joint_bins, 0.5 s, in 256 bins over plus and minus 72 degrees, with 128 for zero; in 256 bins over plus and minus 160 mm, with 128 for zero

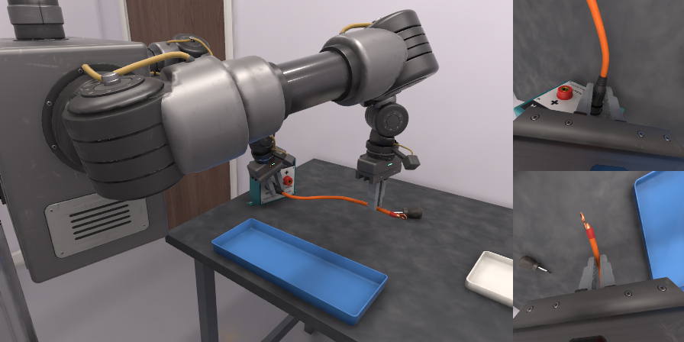R joints 101 11 -122 64 -67 23 -126, 641 -182 982, 0 0 -100, -100 -1 0, 8. L joints 95 12 -117 93 -62 -18 76, 599 120 922, 37 3 -93, -93 7 -36, 20. Torso joints 788. Base. Camera -48 -610 1378, 57 73 -38, 79 -62 -1

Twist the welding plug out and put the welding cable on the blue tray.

128 128 128 128 128 128 128 17 123 128 120 147 130 75 147 0 127 128 128 128
